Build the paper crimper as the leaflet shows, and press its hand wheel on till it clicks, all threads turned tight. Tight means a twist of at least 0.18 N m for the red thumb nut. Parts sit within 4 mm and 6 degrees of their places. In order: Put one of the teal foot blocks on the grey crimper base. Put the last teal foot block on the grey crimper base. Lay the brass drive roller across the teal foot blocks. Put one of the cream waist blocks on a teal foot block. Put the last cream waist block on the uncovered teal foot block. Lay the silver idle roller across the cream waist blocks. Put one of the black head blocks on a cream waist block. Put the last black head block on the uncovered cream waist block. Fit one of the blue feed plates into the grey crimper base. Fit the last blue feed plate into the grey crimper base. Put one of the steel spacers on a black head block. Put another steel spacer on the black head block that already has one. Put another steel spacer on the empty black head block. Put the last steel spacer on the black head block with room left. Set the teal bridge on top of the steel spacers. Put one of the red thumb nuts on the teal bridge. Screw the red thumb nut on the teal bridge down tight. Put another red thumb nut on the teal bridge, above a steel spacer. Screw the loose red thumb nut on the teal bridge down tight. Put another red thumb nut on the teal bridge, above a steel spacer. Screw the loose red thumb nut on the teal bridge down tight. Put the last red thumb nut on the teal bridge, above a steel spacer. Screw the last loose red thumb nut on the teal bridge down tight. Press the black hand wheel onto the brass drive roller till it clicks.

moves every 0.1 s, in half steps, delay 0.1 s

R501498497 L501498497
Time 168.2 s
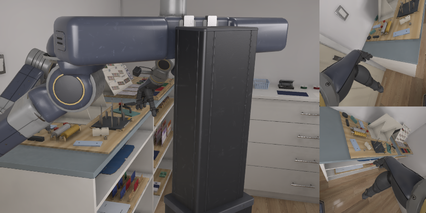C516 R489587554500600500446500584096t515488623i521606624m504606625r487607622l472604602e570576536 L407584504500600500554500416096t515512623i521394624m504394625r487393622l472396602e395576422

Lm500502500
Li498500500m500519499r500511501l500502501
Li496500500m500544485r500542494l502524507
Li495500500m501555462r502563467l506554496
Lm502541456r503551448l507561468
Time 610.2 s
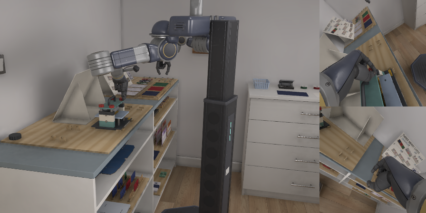C516 R506587762501600500402501520016t515525624i515569625m506543574r490540566l478539560e607556758 L454606675503600499491500400000t513461623i518453621m506455563r490457556l478458551e443546573

L503500501i501506496
hold
Lt503482492i500506497
Lt503483492i499505497
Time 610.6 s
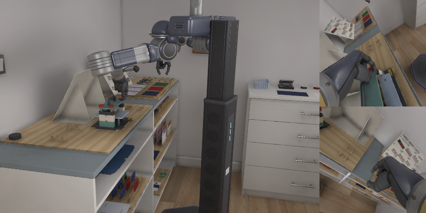C516 R506587762501600500402501520016t515525624i515569625m506543574r490540566l478539560e607556758 L454606675502600499491500400000t514460623i521453620m506455563r490457556l478458551e443546572

Lt502485493i499505498l500501500
Lt501496497i498497501m500501503r500501502l500501501
Lt500512500i497484504m500500506r500501504l501502505
Lt499520502i496476505m500502509r500502508l501503507
Lt500519502m500501508l501502507
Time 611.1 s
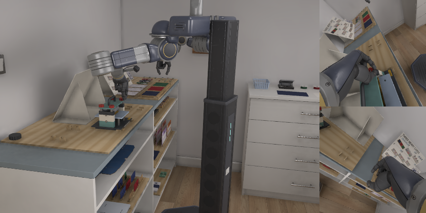C516 R506587762501600500402501520016t515525624i515569625m506543574r490540566l478539560e607556758 L454606675502600500491500400000t514464622i519442623m506456567r490458559l478460554e443546572

Lt500511501i497490501r500501505
Lt501502500i499498500
Li499501500r500500502
L497500499499492503500
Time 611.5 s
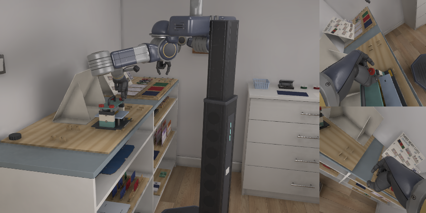C516 R506587762501600500402501520016t515525624i515569625m506543574r490540566l478539560e607556758 L454606675502600500491500400022t514479624i516428626m506457574r490460565l479461559e443546573

L484500503500470506500t500499501i499502500
L477498507501452504500
L487498504501444502500
L496498501500442500500t501499500
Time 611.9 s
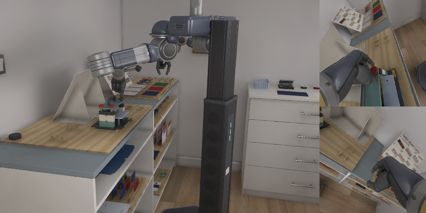C516 R506587762501600500402501520016t515525624i515569625m506543574r490540566l478539560e607556758 L451606676500600500511499401020t514477624i515429626m506457574r490460566l479461559e443547573

L500498500502442499500
L502498499501448502500
L502498499501468502500
hold
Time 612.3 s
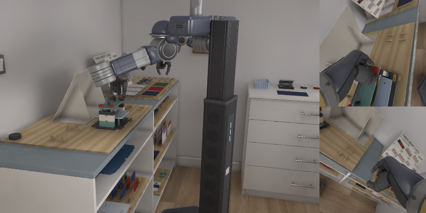C516 R506587762501600500402501520016t515525624i515569625m506543574r490540566l478539560e607556758 L450606676500600500551500414019t515477624i515429626m506457574r490460566l479461559e444557577

L501500497
Lt500499500
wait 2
L501500497
Li500501500
L499500498t500491500i500509500
Lt500488500i501512500
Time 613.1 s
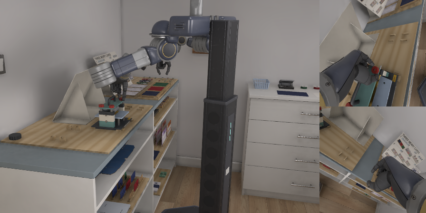C516 R506587762501600500402501520016t515525624i515569625m506543574r490540566l478539560e607556758 L450606676500600500555500416018t515476624i515430626m506457574r490460566l479461559e444558577

L501500497t500496499i500504499
Lt501487495i502512495m500500498r500500498l500499499
Lt503476491i504523490m500500497r500500497l501500497
Lt503471488i505529487m500500497
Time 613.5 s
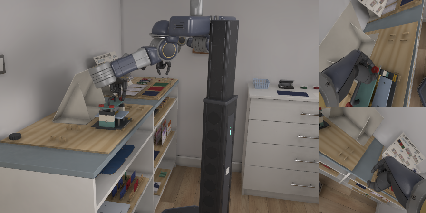C516 R506587762501600500402501520016t515525624i515569625m506543574r490540566l478539560e607556758 L450606676500600500555500416010t515471624i515435625m506457574r490460566l479461559e444558577

L501498497500508500500i504527488m500500497r500500497l501500497
L501498497500524500500t503471488i504528488m500500497r500500497
L502498499500534500500m500500497l500500498
L504498501500536500500m500500497r500500497l500500498e496460487
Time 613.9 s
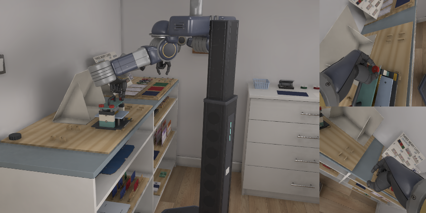C516 R506587762501600500402501520016t515525624i515569625m506543574r490540566l478539560e607556758 L450607676500600500548500412009t517470624i519436625m506457569r490460562l479461555e444556576

L504498501500536500500
L504498499500536500500t498472489m500500497r500499497l500499498
L506498498501534497500
L506498500499536498500
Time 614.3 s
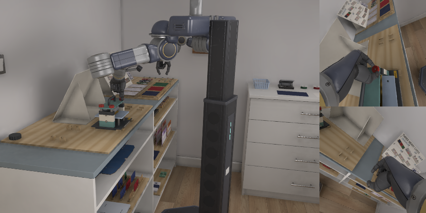C516 R506587762501600500402501520016t515525624i515569625m506543574r490540566l478539560e607556758 L449607676500600500520500402008t522469624i516436625m506456566r490459559l479460553e443548573

L506498500500536500500t495473489i505529487m500499498r500499498l500499499
L506498498500536500500
L506498498502528499500e496488508
Lt493473489m500499499r500499499l500499499
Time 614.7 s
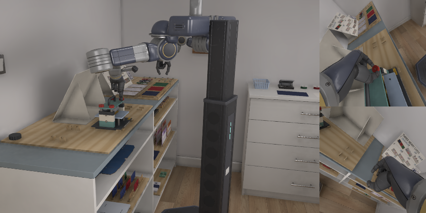C516 R506587762501600500402501520016t515525624i515569625m506543574r490540566l478539560e607556758 L449606676499600500495500400008t519468624i515436625m507456563r490458557l478459552e442543573

L510498499499504498500
hold
L504498499500500500500
hold
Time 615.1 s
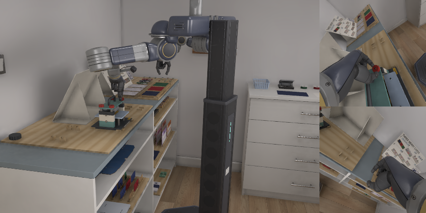C516 R506587762501600500402501520016t515525624i515569625m506543574r490540566l478539560e607556758 L449607676500600500493500400008t518468624i515436625m507455563r490458556l478458551e442542574

hold
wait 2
L502498499500500500500t496474489i506530487
hold
hold
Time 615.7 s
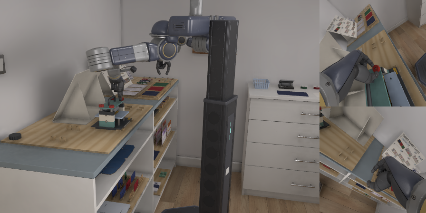C516 R506587762501600500402501520016t515525624i515569625m506543574r490540566l478539560e607556758 L448607676499600500493500400008t518468624i515436625m507455562r490458556l478458551e442542573

hold
L508500493t509482493
Lt506493498
Lt506493497i505522490
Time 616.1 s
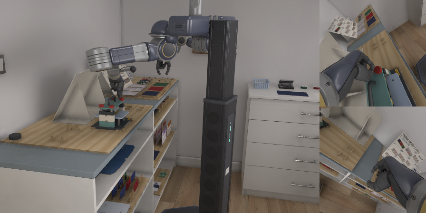C516 R506588763501600500402501520016t515525624i515569625m506543574r490540566l478539560e607556758 L448606678499600501493501400000t512448616i516444623m507455562r490458556l478458551e442543574

Lt505494496
Lt504498498i504518493m500500501r500500501l500500501
Lt503512503i502504499m500500502r500502503l501501504
Lt502527506i499490502m500503508r500502506l501502507
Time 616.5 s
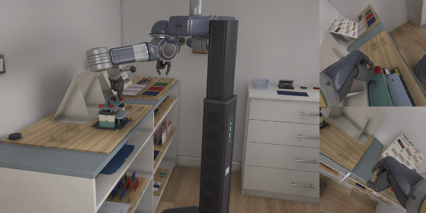C516 R506588763501600500402501520016t515525624i515569625m506543574r490540566l478539560e607556758 L448606678499600501493501400000t512447616i516444624m507455562r490458556l478458551e442543574

Lt499530507i492485502m500502509l500502504
Lt502532508i496485502m500501508
Lt505524505i497493500m500499505r500500502l500500502
Lt502507502i498499499r500500502
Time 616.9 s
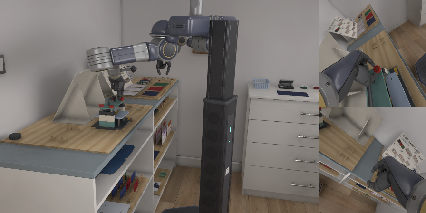C516 R507587762501600500402501520016t515525624i515569625m506543574r490540566l478539560e607556757 L449606676499600501493501400016t513474622i517430627m507457572r490460562l478460556e442542573

Lt500497500i499502499r500500502
L503500501499486498500t499494500r500500502l501500501
L510500497497464499500t499495500r500500502
L511498496498448501500
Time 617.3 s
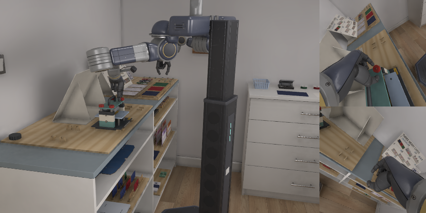C516 R506588762501600500402501520016t515525624i515569625m506543574r490540566l478539560e607556758 L449607676500600500497500400021t515479624i515429626m507456574r490460564l478460558e442543573

L508498498501442502500l500501501
L502498499503442501500t500499500
L500498500502442499500
L500498500500456500500
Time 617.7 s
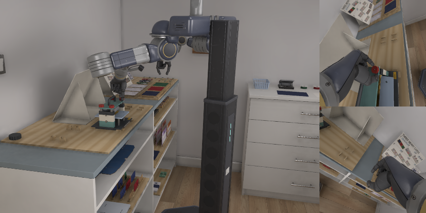C516 R507587762501600500402501520016t515525624i515569625m506543574r490540566l478539560e607556758 L450607676500600500537500407019t515477624i515429626m507456574r490460566l479461559e443549574

L500498500
L502498499500496500500
hold
hold
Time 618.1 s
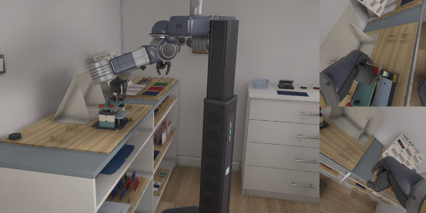C516 R506587762501600500402501520016t515525624i515569625m506543574r490540566l478539560e607556758 L450606676500600500555500416019t515476624i515429626m507456574r490460566l479461560e442555578

hold
L499500496i499502500
Lt500492500i500510500
L501500497t501489500i501512500
Lt500489500i501507500
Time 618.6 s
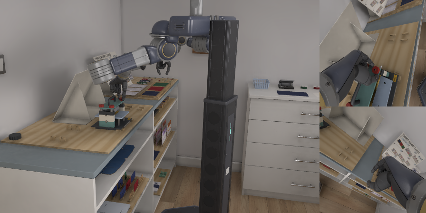C516 R506587762501600500402501520016t515525624i515569625m506543574r490540566l478539560e607556758 L450606676500600500555500416016t515475624i515432626m507456574r490460566l479461560e443555577

Lt501495499i501508498
Lt502484495i503520493m500500497r500500498l500499498
Lt503474489i505531486r500500497l501500497
L504500499500510500500t503471488i506532485m500500497l501499497
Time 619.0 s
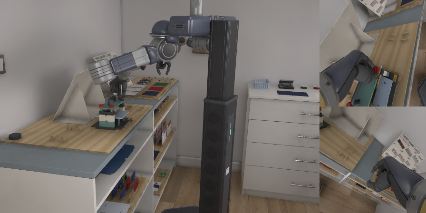C516 R506587762501600500402501520016t515525624i515569625m506543574r490540566l478539560e607556758 L450606676500600500555500416010t515471625i515437626m507456574r490460565l479461559e443555577

L504500499500524500500t503468487i506533485m500500497r500500497l501499497
L506500500500534500500m500500497r500500497
L506498500500536500500t502469487m500500497l500500498e497458490
L506500500500536500500m500500497r500500497l500500498
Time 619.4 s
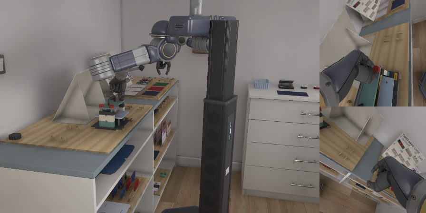C516 R506587762501600500402501520016t515525624i515569625m506543574r490540566l478539560e607556758 L449606676500600500539500408009t518470624i515437626m507456569r490460561l479460555e443551575

L506500500500536500500
L506500498499536498500t498470488i507534484m500500497r500499497l500499498
L506500498501536497500
L508500500501536497500t496470488m500500497l500499498
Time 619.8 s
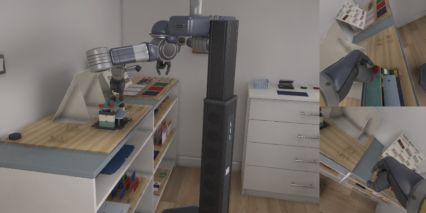C516 R506587762501600500402501520016t515525624i515569625m506543574r490540566l478539560e607556758 L449606676499600499517499402009t520470624i515437626m507456566r491460558l479460553e442543574

L510498499499536498500r499499499
L512498498500528500500e494486508
Lt506477490m500499499r499499499e497496505
Lt508488495i506528486r500499499
